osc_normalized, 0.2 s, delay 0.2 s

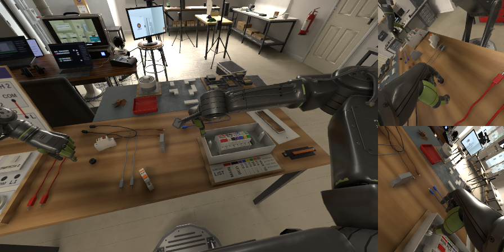R 473 -110 149, 4 -16 -99, 97 26 -1, 43, tips 15 7 124, 15 86 126, 7 44 74, -10 40 66, -21 39 60. L 456 430 76, 0 1 -100, 25 97 1, 28, tips 15 -17 124, 15 -77 125, 6 -44 74, -10 -40 66, -21 -39 60. Camera 102 -11 562, 68 -11 -73, -16 -99 0

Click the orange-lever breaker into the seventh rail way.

[-0.130, 0.306, 0.002, 0.133, 0.049, 0.072, 0.11, 0.000, 0.000, 0.000, 0.000, 0.000, 0.000, 0.000, 0.000, 0.000, 0.000, 0.000, 0.000, 0.000, 0.000, 0.000, 0.000, 0.000, 0.000, 0.000, 0.000, 0.000, 0.40, 0.000, 0.000, 0.000, 0.000, 0.000, 0.000, 0.000, 0.000, 0.000, 0.000, 0.000, 0.000, 0.000, 0.000, 0.000]
